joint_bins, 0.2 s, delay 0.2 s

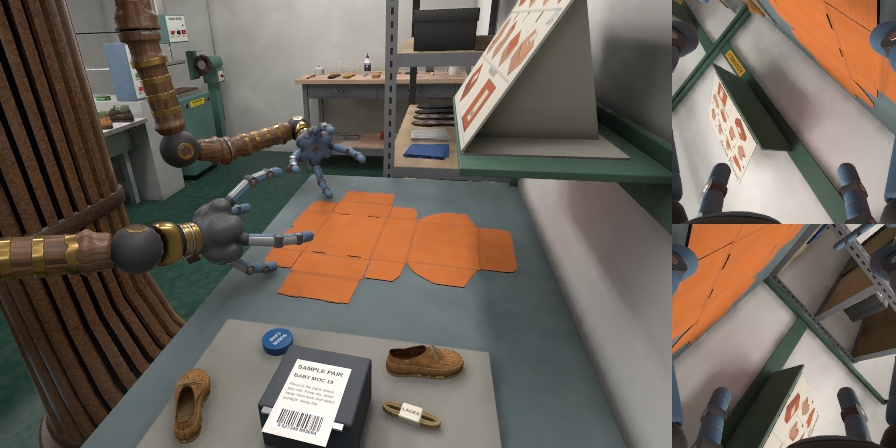R joints 99 44 -136 112 119 -19 -93, 524 -50 120, 50 84 -18, 10 15 98, 190, tips 0 -105 179, 104 0 179, 0 105 179, -104 0 179. L joints -53 5 106 95 76 -106 -89, 548 354 120, 59 -78 -18, -11 14 -98, 189, tips 0 104 179, 104 0 179, 0 -104 179, -105 0 179. Torso joints 472. Base. Camera 855 -794 500, -22 87 -44, 97 23 -4

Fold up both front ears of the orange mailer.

128 128 128 128 128 128 128 247 128 128 128 128 128 128 128 128 128 128 128 128 128 128 128 128 128 128 128 247 128 128 128 128 128 128 128 128 128 128 128 128 128 128 128 128
